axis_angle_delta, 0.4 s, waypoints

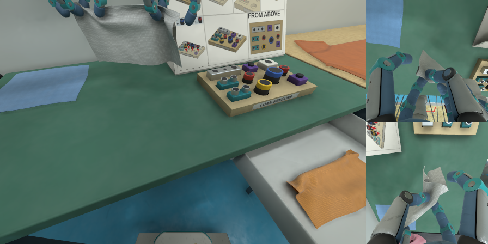R 443 37 943, 1 6 -100, -92 39 1, 0, tips 0 -2 120, 50 0 123, 0 10 121, -98 0 107. L 464 175 944, 0 -5 -100, 95 -31 2, 0, tips 0 5 120, 40 0 123, 0 -6 120, -35 0 123. Base. Head 0 46. Camera 158 0 981, 70 0 -72, 0 -100 0

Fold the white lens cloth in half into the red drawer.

right position: 0.6 -1.0 0.2; rotation: -0.04 -0.03 1.00 12.6; thumb: 0.0 0.7 -0.5; index: 0.0 0.0 0.0; middle: 0.0 -1.0 -0.5; ring: 0.0 0.0 0.0
left position: -2.5 -1.0 0.0; rotation: 0.00 0.00 1.00 12.8; thumb: 0.0 -1.8 -1.3; index: 0.2 0.0 0.1; middle: 0.0 2.7 -2.2; ring: -0.1 0.0 0.0
base: 0.0 0.0 0.0
head: -0.1 0.0
